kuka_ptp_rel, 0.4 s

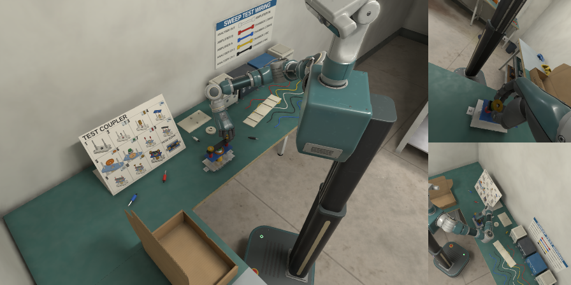R joints 35 50 -54 91 93 -91 -106, 391 -200 135, 0 0 -100, -73 69 0, 22, tips 15 28 124, 24 64 126, 6 65 125, -10 40 65, -21 40 59. Torso joints 874. Base. Camera 167 746 1113, 20 -66 -72, -96 -29 0

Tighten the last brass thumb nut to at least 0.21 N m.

PTP_REL {A1 -13.98, A2 10.38, A3 8.13, A4 11.25, A5 -0.58, A6 29.47, A7 34.25}
GRIP(5.2)
SET_thumb({thumb_x 1.0, thumb_y 9.3, thumb_z -4.0})
SET_index({index_x -0.4, index_y -5.1, index_z -2.5})
SET_middle({middle_x -1.0, middle_y -5.0, middle_z -2.5})
SET_ring({ring_x 0.1, ring_y -0.1, ring_z -2.8})
SET_little({little_x -0.5, little_y 0.0, little_z -2.2})
